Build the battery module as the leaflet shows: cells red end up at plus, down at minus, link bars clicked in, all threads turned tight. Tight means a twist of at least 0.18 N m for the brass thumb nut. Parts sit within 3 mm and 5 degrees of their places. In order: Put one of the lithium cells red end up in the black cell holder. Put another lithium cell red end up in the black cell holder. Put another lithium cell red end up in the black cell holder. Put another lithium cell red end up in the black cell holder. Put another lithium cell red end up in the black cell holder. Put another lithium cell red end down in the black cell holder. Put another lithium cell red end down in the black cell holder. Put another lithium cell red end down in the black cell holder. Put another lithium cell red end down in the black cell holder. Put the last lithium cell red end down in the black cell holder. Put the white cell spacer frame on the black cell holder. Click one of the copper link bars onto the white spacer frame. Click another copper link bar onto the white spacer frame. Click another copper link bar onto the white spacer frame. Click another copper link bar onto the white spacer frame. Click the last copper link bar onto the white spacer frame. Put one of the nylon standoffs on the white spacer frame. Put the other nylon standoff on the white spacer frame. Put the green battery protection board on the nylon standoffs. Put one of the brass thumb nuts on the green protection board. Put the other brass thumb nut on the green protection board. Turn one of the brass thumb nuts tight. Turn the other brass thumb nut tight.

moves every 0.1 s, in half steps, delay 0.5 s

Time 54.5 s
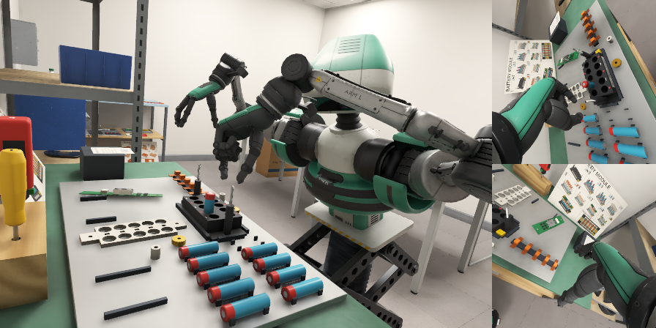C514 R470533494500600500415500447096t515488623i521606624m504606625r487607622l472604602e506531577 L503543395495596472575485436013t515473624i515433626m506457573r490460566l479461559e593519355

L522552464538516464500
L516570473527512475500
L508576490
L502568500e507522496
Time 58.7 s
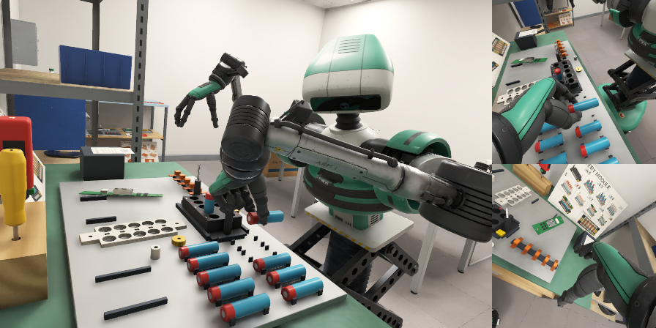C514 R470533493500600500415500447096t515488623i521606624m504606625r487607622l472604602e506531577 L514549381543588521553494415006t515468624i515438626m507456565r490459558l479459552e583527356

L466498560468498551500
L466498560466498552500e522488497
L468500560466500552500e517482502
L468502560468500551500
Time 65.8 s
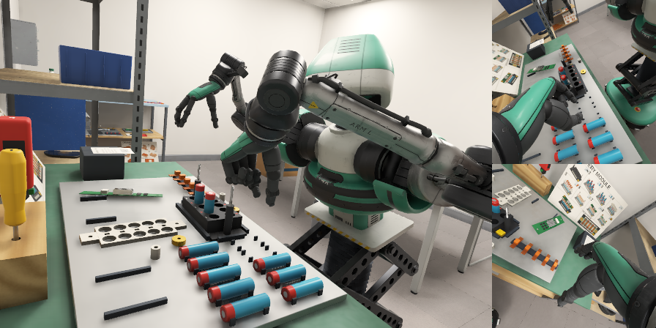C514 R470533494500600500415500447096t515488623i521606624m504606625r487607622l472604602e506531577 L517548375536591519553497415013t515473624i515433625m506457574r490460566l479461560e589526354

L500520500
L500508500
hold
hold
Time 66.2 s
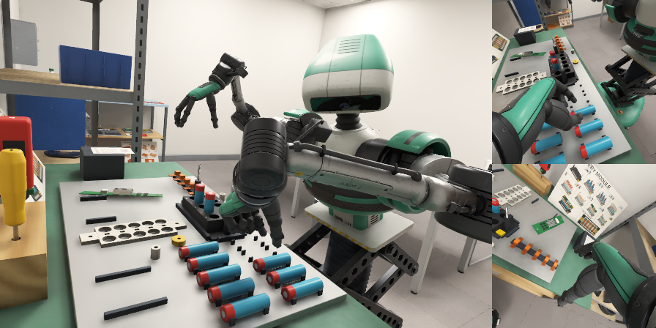C514 R470533494500600500415500447096t515488623i521606624m504606625r487607622l472604602e506531577 L519563372545587523552496415013t515473624i515433625m506457574r490460566l479461560e589531354

L500506500
L500514500500500498500
L500518502
L499518502
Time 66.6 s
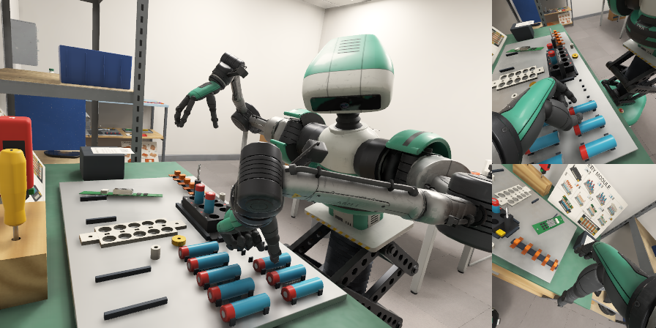C514 R470533494500600500415500447096t515488623i521606624m504606625r487607622l472604602e506531577 L519567372544587523553495415013t515473624i515433625m506457574r490460566l479461560e590532354

L500514500
L500510500
hold
hold
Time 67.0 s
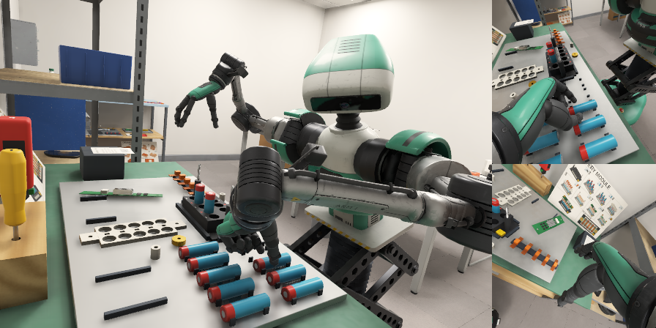C514 R470533494500600500415500447096t515488623i521606624m504606625r487607622l472604602e506531577 L519569372545586523552495415013t515473624i515433625m506457574r490460566l479461560e589533354

hold
hold
hold
Lt500501500i500499500
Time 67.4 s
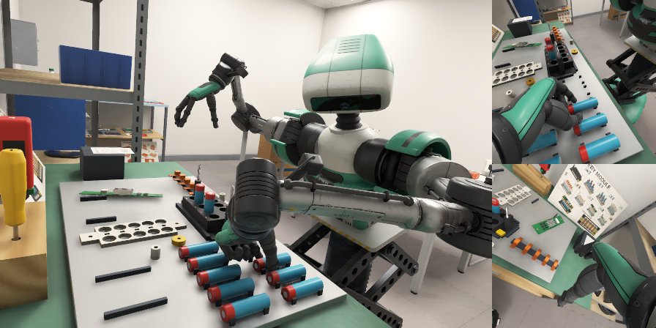C514 R470533494500600500415500447096t515488623i521606624m504606625r487607622l472604602e506531577 L519572372545586523552495415013t515473624i515433625m506457574r490460566l479461560e589534354

Lt500496500i500504500
Li500504500
hold
Lt500497500i500504500
Lt501500500i500501500
Lt501493498i501508498m500500498r500500498l500500499
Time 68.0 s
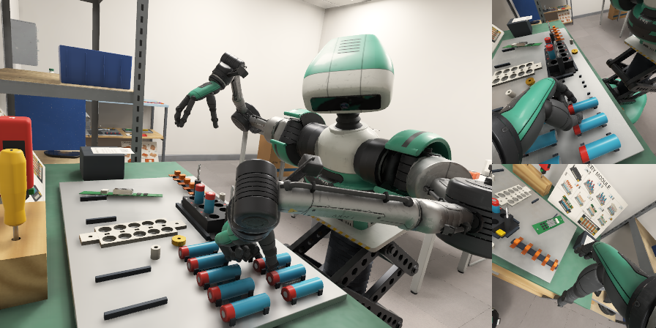C514 R470533494500600500415500447096t515488623i521606624m504606625r487607622l472604602e506531577 L519572372545586523552495415013t515473624i515432625m506457574r490460566l479461560e589534354

Lt501485495i502515495m500500497r500500497l500500497
Lt502482494i503519493m500500497
L500498500m500500497r500500497l501500497
L500494500t501482494m500500497r500500497l501499498
L500478500498500500500m500500497r500500497l501499498
L500456500m500500497r500500497l500500498
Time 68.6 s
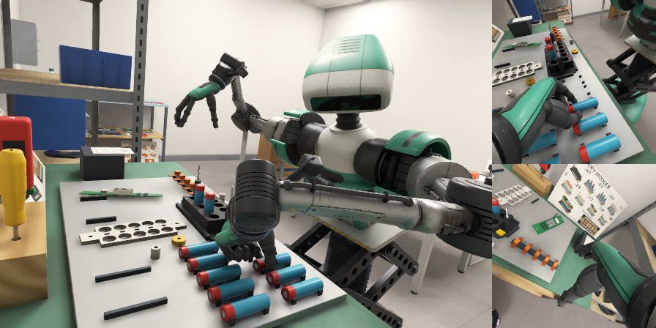C514 R470533494500600500415500447096t515488623i521606624m504606625r487607622l472604602e506531577 L519572372545586523552495415006t515468624i515437625m506457573r490460565l479461558e589534354

L497440511489494507500e512468499
L491430529473486517500t503482494m500500497r500500497l500500498
L488436544461482526500
L486450553454478532500m500500497l500499498
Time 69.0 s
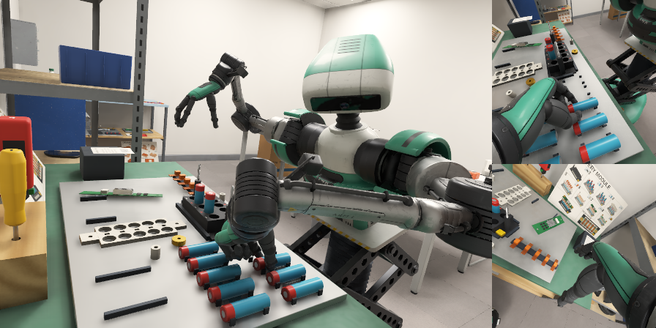C514 R470533494500600500415500447096t515488623i521606624m504606625r487607622l472604602e506531577 L519570372545586522553494415006t515468624i516438625m506456569r490460561l479460555e589534354

L485460553452476533500r499499498
L483464554452476533500e527464501
L483466554452476533500m500499499l500499499e513456509
L483466556452476533500m500499499r500498499
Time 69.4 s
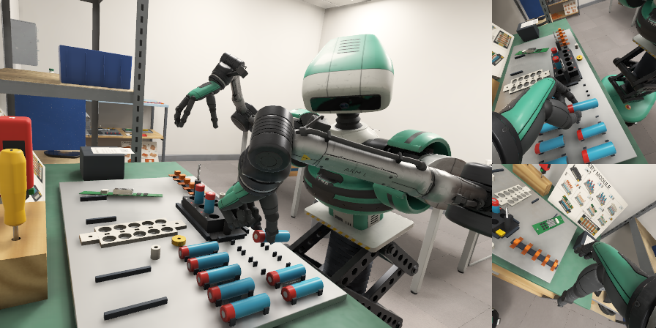C514 R470533494500600500415500447096t515488623i521606624m504606625r487607622l472604602e506531577 L517557377533594509561486422006t515468624i516438625m506456566r491460558l479460553e595526353

L481468556452476533500
L481470556452476533500
L481470554452476533500
L478470553452476533500
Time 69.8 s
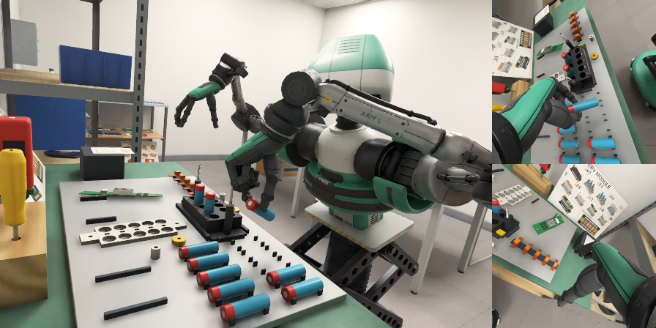C514 R470533493501600500415500447096t515488623i521606624m504606625r487607622l472604602e506531577 L512550388510597477578478441006t515468624i516438625m506456564r490459557l478459551e601518354

L478478553452476533500e432432556
L479490555452476533500
L482516544461482526500
L488552528475488517500
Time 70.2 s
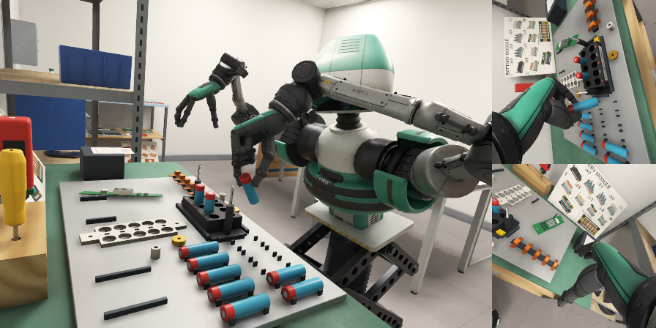C514 R470533494500600500415500447096t515488623i521606624m504606625r487607622l472604602e506531577 L508543398495583444591482464006t515468624i516438625m506455563r490458556l478459551e594507359

L497566511488494509500
L500558502497498503500e472512511
L502540500
L500522500
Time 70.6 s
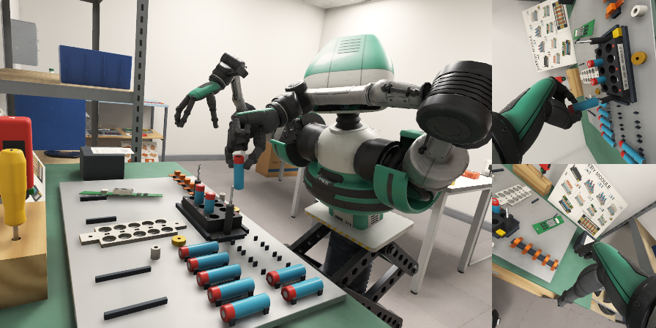C514 R470533494500600500415500447096t515488623i521606624m504606625r487607622l472604602e506531577 L503541408489557419599495484006t515468624i516438625m506455563r490457556l478459551e578495372

L500510500
hold
hold
hold
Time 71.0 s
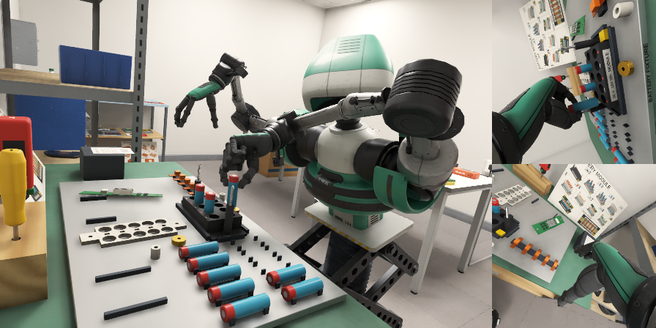C514 R470533493500600500415500447096t515488623i521606624m504606625r487607622l472604602e506531577 L503553409490553416599498487006t515468624i516438625m506455563r490457556l478459551e570497376

L502502501499500502500
L502504501493500506500
L500506502
L500506502
L500506500
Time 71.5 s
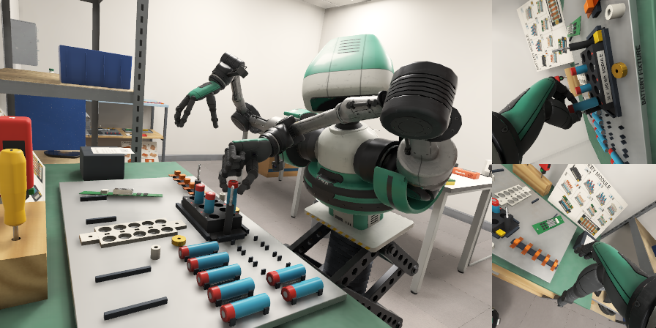C514 R470533494500600500415500447096t515488623i521606624m504606625r487607622l472604602e506531577 L502554409490553416599498487006t515468624i516438625m506455563r490457556l478459551e570498375

L502508500
L500510500
L500510500
L500510500
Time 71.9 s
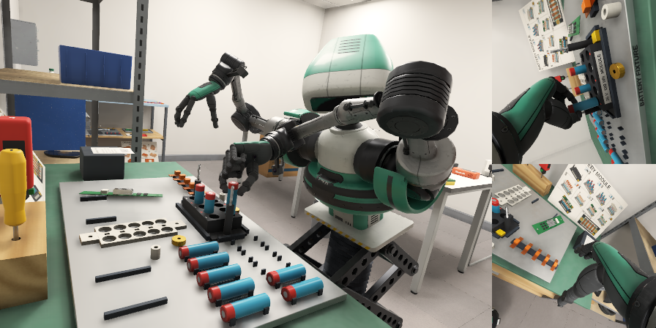C514 R470533494500600500415500447096t515488623i521606624m504606625r487607622l472604602e506531577 L503555409488550414599500487006t515468624i516438625m506455563r490457556l478459551e568498377

L500510502
L500510502
L502510500
L502510500
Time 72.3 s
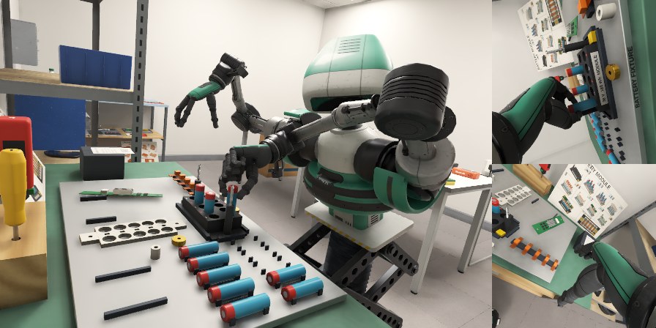C514 R470533494500600500415500447096t515488623i521606624m504606625r487607622l472604602e506531577 L503557409488550414599500487006t515468624i516438625m506455563r490457556l478459551e567499377

L500510500
L500510500498500500500
L500510500
L500508500
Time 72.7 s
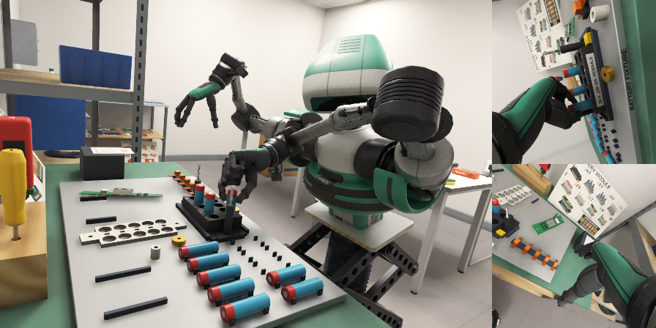C514 R470533494500600500415500447096t515488623i521606624m504606625r487607622l472604602e506531577 L503560409488550414599500487006t515468624i516438625m506455563r490457556l478459551e566500377

hold
hold
Lt501487496i502513496
Lt500496499i500504499
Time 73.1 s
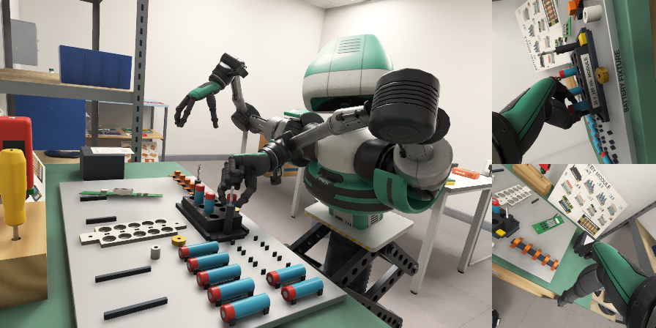C514 R470533494500600500415500447096t515488623i521606624m504606625r487607622l472604602e506531577 L503562409488549414599500487006t515468624i516438625m506455563r490457556l478459551e565501377

Lt500501500i500499500
Lt500501500i500499500
Lt500502500i500498500
Li500499500
L502494500t501501500e504494501
L500474502i500501500e513482501
L500452502i500501500m500500502r500501501l500501501
L500430500t500501500i501500500r500501502
L503418495503502497500i500499500
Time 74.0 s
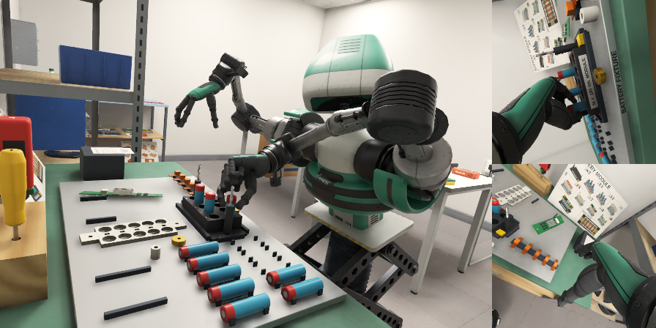C514 R470533494500600500415500447096t515488623i521606624m504606625r487607622l472604602e506531577 L503563409488549414599500487010t514470624i515435625m506455563r490457556l478459551e565501377

L509420479516508488500t500501500m500499504r500502503l500500503
L517436463528514481500t500501500m500499504r500501506l501501503e591506442
L524470449537518476500i500499500m500501507l501501506
L527500444543522473500r500501503
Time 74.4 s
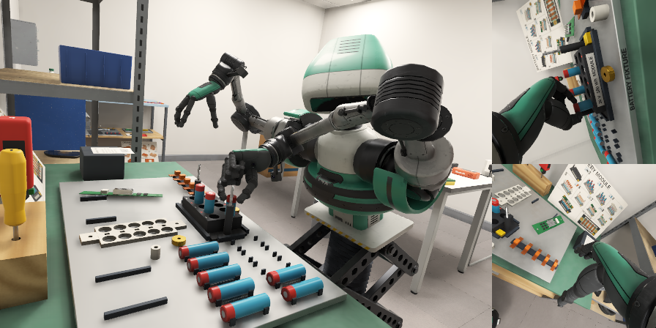C514 R470533494500600500415500447096t515488623i521606624m504606625r487607622l472604602e506531577 L503556409488549414599500487010t515471624i515435625m506456564r490458557l478459551e569497377

L526518440546524470500m500500502r500500502l500500504
L524522440546522468500m500500502r500500502l500500502
L524524440546522468500m500500502
L524524440546524470500t500501501r500500502
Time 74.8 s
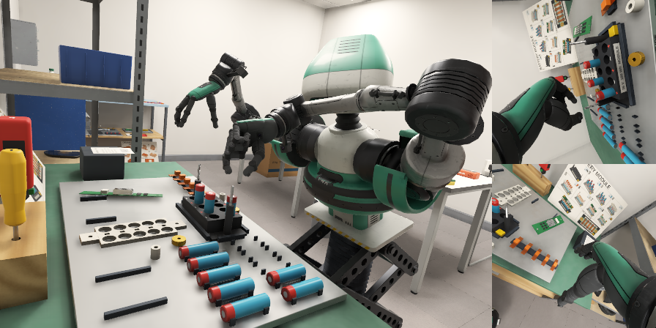C514 R470533494501600500415500447096t515488623i521606624m504606625r487607622l472604602e506531577 L505541404488563423597492479013t515472624i515434625m506455568r490460561l478460554e586499365

L524524438544524470500
L524524438544522468500
L522526441546522468500e496526493
L523528443546524468500e484520496
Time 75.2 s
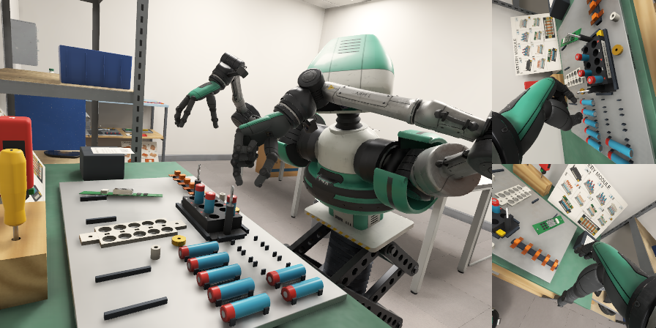C514 R470533493501600500415500447096t515488623i521606624m504606625r487607622l472604602e506531577 L511546393495587451589481458012t515472624i516433625m507456572r490460565l479461559e602513355

L523528443544524468500e468522498
L523530443544524470500e454520499
L521534443544522470500
L518540450537520474500
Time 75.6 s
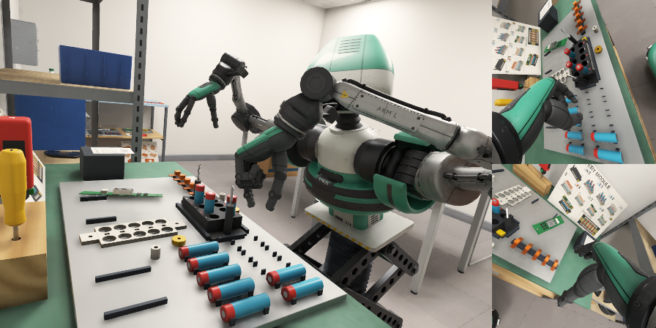C514 R470533494500600500415500447096t515488623i521606624m504606625r487607622l472604602e506531577 L517552381511598483575480437013t515473625i516433625m507456574r490460566l479461559e606521353

L513544470522512482500
L505540488508504492500
L501528498501502498500
L502514500
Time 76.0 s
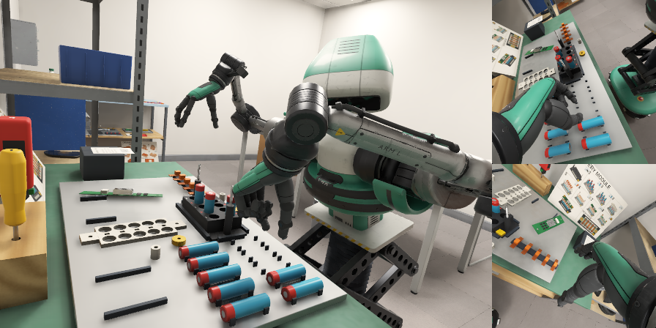C514 R470533493500600500415500447096t515488623i521606624m504606625r487607622l472604602e506531577 L522558369533593512559490420013t515473625i516433625m507456574r490460566l479461559e597526353

L500504500
hold
hold
L500500500
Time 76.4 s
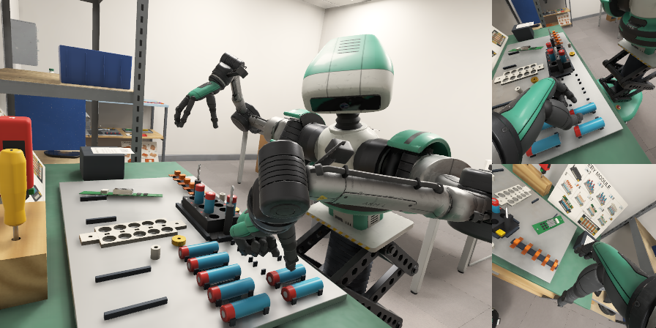C514 R470533493500600500415500447096t515488623i521606624m504606625r487607622l472604602e506531577 L525566364545587523551496414013t515473625i516433625m507456574r490460566l479461559e592531353

L500506500498496499500
L498512500497492497500
L498518500
L500520500
L502516500
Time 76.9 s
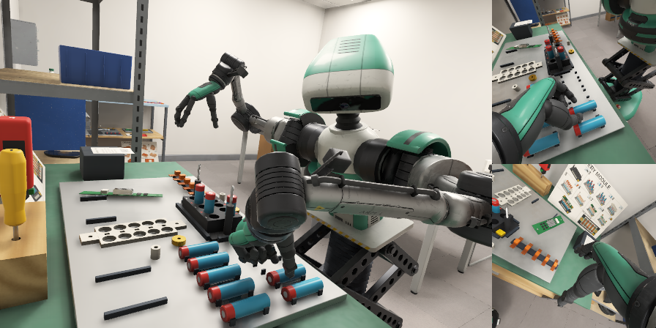C514 R470533494500600500415500447096t515488623i521606624m504606625r487607622l472604602e506531577 L525568364545587523551496414013t515473625i516433625m507456574r490460566l479461559e592531353

L500508500
L500504500
hold
hold
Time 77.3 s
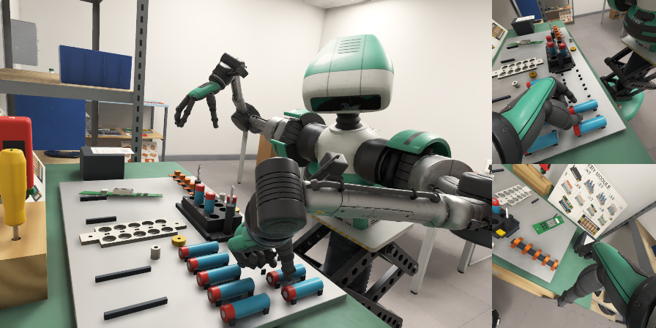C514 R470533494500600500415500447096t515488623i521606624m504606625r487607622l472604602e506531577 L524571364545586523554494416013t515473625i516433625m507456574r490460566l479461559e593532353

hold
L500498500t500494500i499504500
hold
Lt500494500i500504500
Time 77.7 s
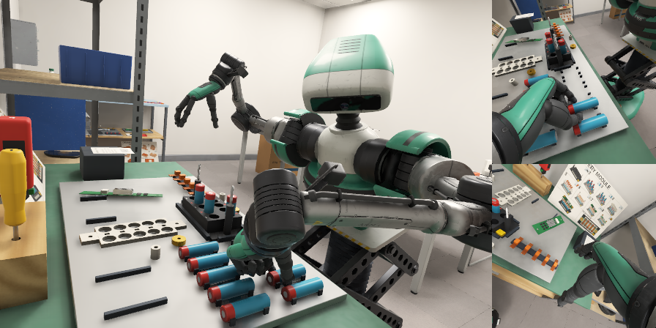C514 R470533494500600500415500447096t515488623i521606624m504606625r487607622l472604602e506531577 L524573364545586523554494416013t515473625i516433625m507456574r490460566l479461559e593533353

Lt500498499i500501499
Lt501491497i501509497m500500499r500500499l500500499
Lt502484494i503516495m500500497r500500497l500500497
Lt502479493i503520494l501500497
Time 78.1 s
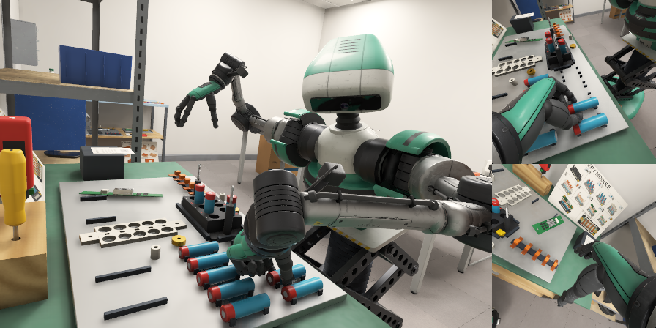C514 R470533494500600500415500447096t515488623i521606624m504606625r487607622l472604602e506531577 L524573364545586523554494416010t515471625i515435625m507456574r490460566l479461559e593533353

Lm500500497r500500497
L500498500m500500497r500500497l501499498
L500494500m500500497r500500497l501500498
L500482500i503518493m500500497r500500497l500500498
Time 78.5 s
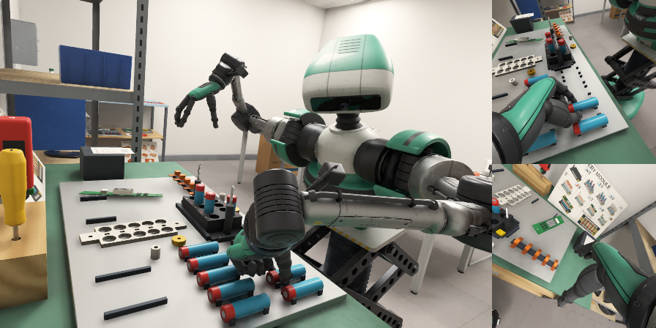C514 R470533494500600500415500447096t515488623i521606624m504606625r487607622l472604602e506531577 L524572364545586523554494416007t515468624i515436625m507456573r490460566l478461559e593533353

L500464500m500500497r500500497l500500498
L500440502499500502500e500474502
L499420504t503480493m500500497r500499498l500499498e499466504
L493418520490496509500e507464502
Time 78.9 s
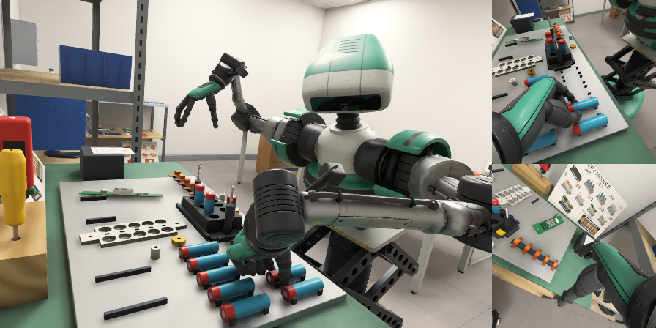C514 R470533494500600500415500447096t515488623i521606624m504606625r487607622l472604602e506531577 L524572364545586523554494416006t515468624i515437625m507456569r490460562l479460556e593532353

L481430548474490521500
L475444566463486532500m500499498r499499499l500499499
L471464575460486537500
L470478578458486537500
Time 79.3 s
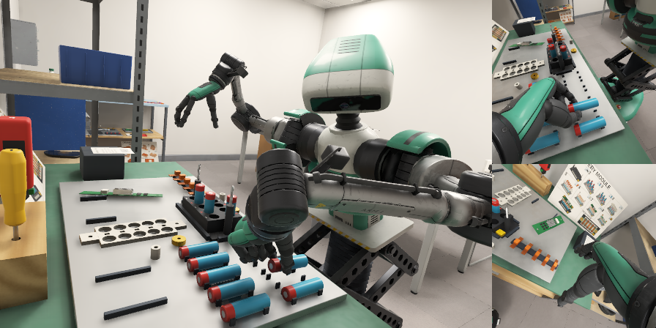C514 R470533493500600500415500447096t515488623i521606624m504606625r487607622l472604602e506531577 L524563364544587522554494416006t515468624i515438625m507456566r490460559l479460553e593528353

L468482578458484537500r500499499e526474504
L468482578460484537500e514468507
L470484578460484537500e500464510
L468486578458484537500
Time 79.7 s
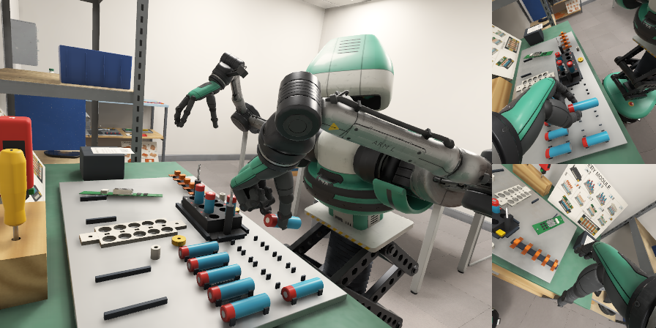C514 R470533494500600500415500447096t515488623i521606624m504606625r487607622l472604602e506531577 L519549374527596506562487422006t515468624i515438625m507455563r490459557l478459552e600521353

L466486577458484537500r500499499
L466486577460486537500
L468486578460486537500
L468490578458484537500e423434556
